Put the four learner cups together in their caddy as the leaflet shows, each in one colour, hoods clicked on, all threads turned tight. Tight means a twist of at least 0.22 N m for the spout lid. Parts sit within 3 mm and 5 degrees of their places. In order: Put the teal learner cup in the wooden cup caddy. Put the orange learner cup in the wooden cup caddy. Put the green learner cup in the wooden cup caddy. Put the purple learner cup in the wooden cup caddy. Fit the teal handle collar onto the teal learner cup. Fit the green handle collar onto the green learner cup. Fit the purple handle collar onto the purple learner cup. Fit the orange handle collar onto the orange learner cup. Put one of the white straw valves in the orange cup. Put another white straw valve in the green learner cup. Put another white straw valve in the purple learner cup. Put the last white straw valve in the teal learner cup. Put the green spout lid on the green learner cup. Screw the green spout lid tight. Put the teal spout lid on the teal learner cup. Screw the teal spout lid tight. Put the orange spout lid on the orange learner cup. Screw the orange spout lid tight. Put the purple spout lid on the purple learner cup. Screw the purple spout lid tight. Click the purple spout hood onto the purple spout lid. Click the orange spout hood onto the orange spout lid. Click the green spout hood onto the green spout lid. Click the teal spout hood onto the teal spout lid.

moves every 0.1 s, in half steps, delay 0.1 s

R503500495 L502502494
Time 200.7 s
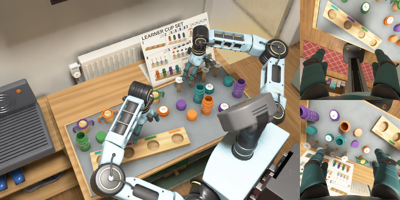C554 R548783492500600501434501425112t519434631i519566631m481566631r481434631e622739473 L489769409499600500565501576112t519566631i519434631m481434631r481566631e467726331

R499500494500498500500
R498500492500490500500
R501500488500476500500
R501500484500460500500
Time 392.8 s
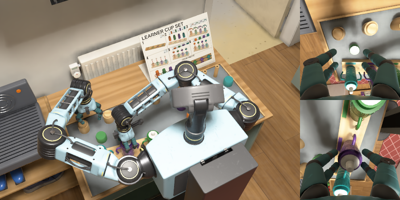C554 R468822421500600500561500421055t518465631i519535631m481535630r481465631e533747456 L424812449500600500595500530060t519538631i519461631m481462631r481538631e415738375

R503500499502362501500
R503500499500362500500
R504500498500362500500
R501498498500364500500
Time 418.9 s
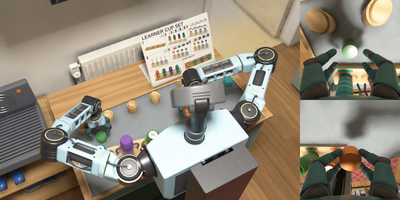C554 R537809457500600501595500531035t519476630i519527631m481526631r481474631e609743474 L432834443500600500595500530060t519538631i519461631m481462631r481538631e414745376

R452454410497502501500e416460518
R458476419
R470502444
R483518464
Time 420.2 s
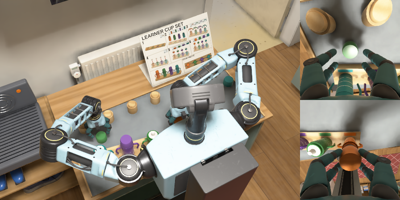C554 R527808439500600500595500531035t519476630i519527631m481526631r481474631e592741478 L432834443500600500595500530060t519538631i519461631m481462631r481538631e414745376

R501538498t499525490i501458477m501459478r501540479
R502532497
R503526499i501458477m501459478r501540479
R504526498i501458477m501459478r501540479
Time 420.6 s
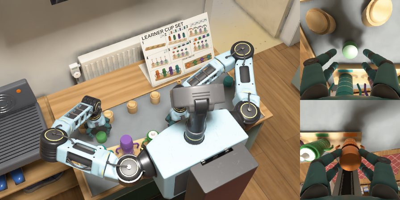C554 R527815439500600500595500530036t519475630i519527631m481526631r481474631e591744478 L432834443500600500595500530060t519538631i519461631m481462631r481538631e414745376

R501526498i501458477m501459477r501540478
R501526498i501458478m501459478r501541479
R501526498t499526489
R501522498
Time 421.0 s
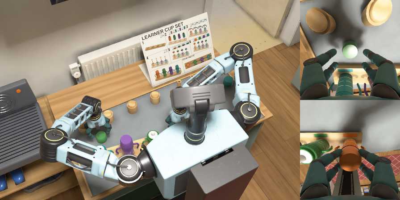C554 R527816439500600500595500530035t519475630i519527631m481526630r481474630e590745478 L432834443500600500595500530060t519538631i519461631m481462631r481538631e414745377

R501514498
R503502499
R504492498
R502484497
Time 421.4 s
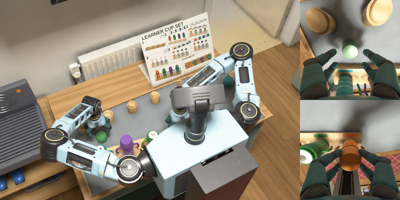C554 R527816439500600500595500530035t519475630i519527631m481526630r481474630e590745478 L432834443500600500595500530060t519538631i519461631m481462631r481538631e414745377

R502482497
hold
hold
hold
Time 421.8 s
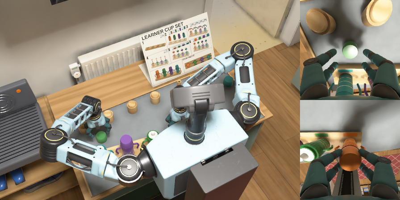C554 R527814439500600500595500531035t519475630i519527631m481526630r481474630e591744478 L432834443500600500595500530060t519538631i519461631m481462631r481538631e414745376

hold
R500506500t500521493i500465485m500466485r500534485 L501514498e499514502
R501512498500498500500t500518494i500470488m500471488r500529488 L501532498e500526507
R501516498t499515496i500474491m500475491r500525491e496502499 L501548498e498534511
R501514498t499513496i500477492m500478492r500523492 L501556498
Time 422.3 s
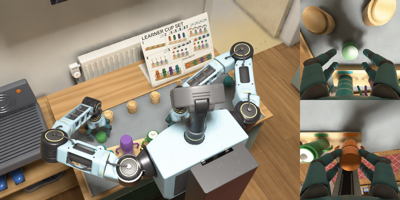C554 R527815439500600500595500531036t519475630i519527631m481526630r481474631e591744478 L432837443500600500595500530060t519538631i519461631m481462631r481538631e414747377

Rt499512497i500479494m500480494r500521494 L501552498
Rt500511497i500481494m500481494r500519494 L501544498
Rt500510498i500481495m500482495r500518495
Ri500482495m500483495r500517495 L503512499
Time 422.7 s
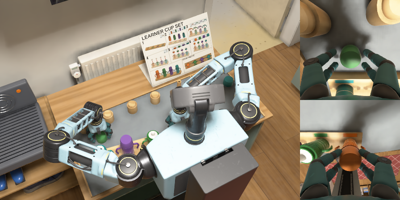C554 R527816439500600500595500531037t519475630i519528631m481527630r481473631e590744478 L432846443501600500595500530060t519538631i519461631m481462631r481538631e415752379

Rt499509498m500483496r500516496
Ri500483496m500484496 L501500498
Ri500484496
Rr500516496
R503506499t500505499i500492498m500492498r500508498 Lt500488500i500512500m500512500r500488500
Rt501500500i500499500m500499500r500499500
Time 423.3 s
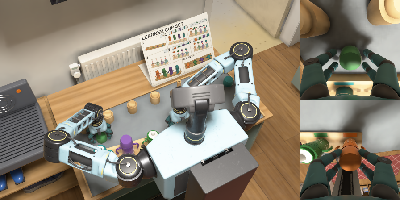C554 R527816439500600500595500531037t519474630i519528631m481527630r481473631e590744478 L432847443500600500595500530060t519538631i519461631m481462631r481538631e415753379

Rt500498500i500502500m500502500r500498500 Lt500488500i500512500m500512500r500488500
Rt500496500i500504500m500504500r500496500 Lt500493500i500511500m500511500r500489500
Rt499490500i500510500m500510500r500491500 Lt500490497i500515496m500516496r500485496
Rt499488500i500510500m500511500r500489500 Lt500480493i500531488m500532488r500469488
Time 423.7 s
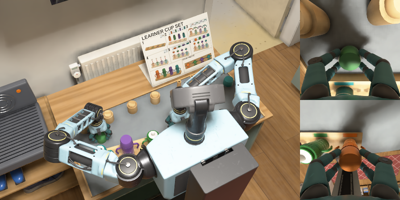C554 R527817439500600500595500531042t519472630i519530631m481529630r481470631e590744478 L432846443500600500595500530041t519527631i519471631m481471631r481528631e415753379

Rt499492500i500506500m500507500r500493500 Lt500471487i500543478m500543477r500458477
Lt499473488i500541479m500542478r500459478
Lt499474489r500460479
Rt500501501 Li500541479
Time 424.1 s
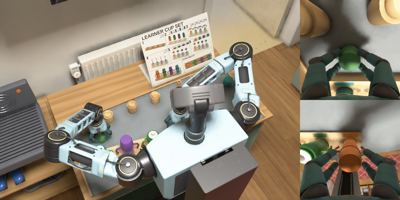C554 R527817439500600500595500531061t518461630i519538631m481538631r481462631e590744478 L432846443500600500595500530035t520524630i519473631m481473631r481525630e415753379

R501488498 L501490498
R501470498 L501472498
R505450503 L501446498
R512432515 L503422499
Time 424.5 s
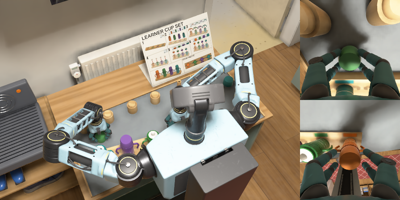C554 R527814439500600500595500531060t518462631i519538631m481538631r481462631e591744478 L432844443500600500595500530035t520524630i519473631m481473631r481525630e414752378

R527436539 L503398499499500502500
R545456569 L503382499
R562484594 L508376498e500452478
R574508609 L518378498
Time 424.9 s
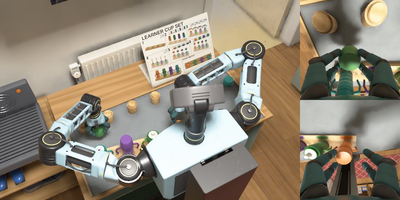C554 R533805449500600500595500531060t518462631i519538631m481538631r481462631e605741475 L432824443500600501595500530035t520524630i519473631m481473631r481525630e413744373

R579524613 L542392492
R581532612 L572410486
R583536610 L599432477
R584540609e572522454 L618452475
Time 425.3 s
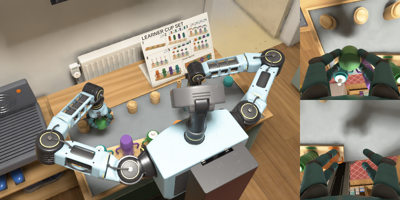C554 R545808466500600499595501531060t518462631i519538631m481538631r481462631e619746469 L440809442499600501595500530035t520524630i519473631m481473631r481525630e414739371

R586540608 L626466473
R586540608 L629476473
R588540607 L631480472e528468555
R589540605 L633484471e534464561
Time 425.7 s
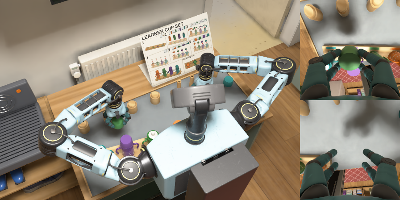C554 R561816487500600499595501531060t518462631i519538631m481538631r481462631e631751460 L464803437499600500595501530035t520524630i519473631m481473631r481525630e417733378

R590540603 L631488472
R591540602 L628492470
R592540600 L619500473
R594540601 L605506476
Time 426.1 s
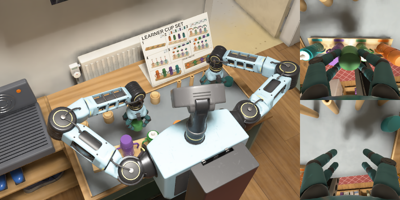C554 R576823505499600499595501531060t518462631i519538631m481538631r481462631e634752458 L486801433499600500595501530035t520524630i519473631m481473631r481525630e425728390

R594540597 L583514481
R594538597 L556520484
R588534588 L533520491
R580530578 L514514493
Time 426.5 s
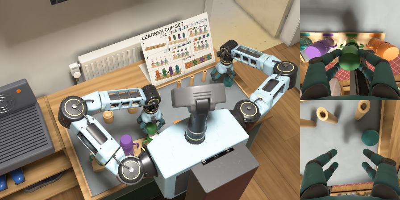C554 R590829520499600498595501531060t518462631i519538631m481538631r481462631e633753459 L497803430499600500595501530035t520524630i519473631m481473631r481525630e431727397

R565524560
R551518546e479500520
R533512529
R518506517 Lt499476491i501541479m501541478r501461480
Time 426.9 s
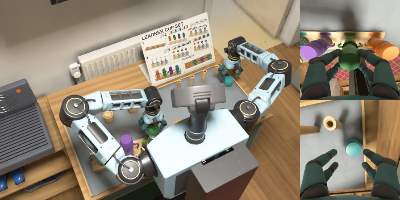C554 R601833531500600499595501531060t518462631i519538631m481538631r481462631e628754463 L498805430500600500595501530035t520524630i519473631m481473631r481525630e432728399

Li501541479m501541478r501461480
Li501541478m501541477r501461479
R499498497 Li501541478m501541477r501461479
Li501541479m501541478r501461480
hold
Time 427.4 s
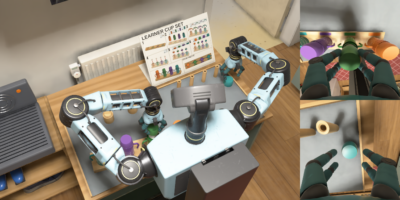C554 R602834532500600500595500531060t518462631i519538631m481538631r481462631e628754464 L498805430500600500595500530035t520525630i519473631m481474631r481526630e432728399

Li501541479m501541478r501461480
Li501541478m501541478r501461479
R498498496 Li501541478m501541478r501461479
Li501541479m501541478r501461480
Li501541479m501541478r501461480
Li501541478m501541478r501461479
Li501541478m501541478r501461479
Li502541478m501541478r502461479
L499502497i502541479m502541478r502461480
L499514497i502541479m502541478r502461480
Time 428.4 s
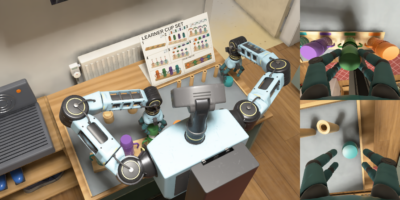C554 R602834532500600500595500531060t518462631i519538631m481538631r481462631e628754464 L498805430500600500595500530035t520525630i519473631m481474631r481526630e432728399

L499530497i502541479m502541478r502461480
L498540496i502541479m502541478r502461480e502512511
L498542496i502541479m502541478r502461480e504512512
L499536497i502541479m502541478r502461480
